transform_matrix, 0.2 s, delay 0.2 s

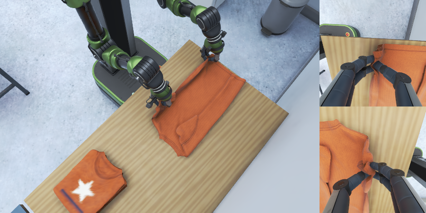R 484 -232 79, -5 0 -100, -99 -14 5, 0, tips 0 -11 144, 12 2 147, -12 3 146. L 492 99 47, -7 0 -100, 100 -5 -7, 0, tips 0 9 145, 12 -4 147, -12 -2 146. Base. Camera 750 -535 1102, -23 26 -94, 74 67 1
right matrix: 0.144 -0.988 -0.047 0.484 -0.990 -0.144 -0.004 -0.232 -0.003 0.047 -0.999 0.079; gripper: 0.000; thumb: 0.000 -0.011 0.144; index: 0.012 0.002 0.147; middle: -0.012 0.003 0.146
left matrix: 0.045 0.996 -0.074 0.492 0.999 -0.045 -0.001 0.099 -0.004 -0.074 -0.997 0.047; gripper: 0.000; thumb: 0.000 0.009 0.145; index: 0.012 -0.004 0.147; middle: -0.012 -0.002 0.146
base: 0.000 0.000 0.000

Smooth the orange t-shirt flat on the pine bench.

right matrix: 0.158 -0.978 -0.137 0.523 -0.987 -0.159 -0.005 -0.233 -0.017 0.136 -0.991 0.084; thumb: 0.000 0.021 0.124; index: 0.012 -0.025 0.130; middle: -0.012 -0.023 0.131
left matrix: 0.029 0.989 -0.148 0.506 1.000 -0.030 0.001 0.099 -0.003 -0.148 -0.989 0.049; gripper: 0.001; thumb: 0.000 -0.023 0.123; index: 0.012 0.025 0.130; middle: -0.012 0.021 0.131
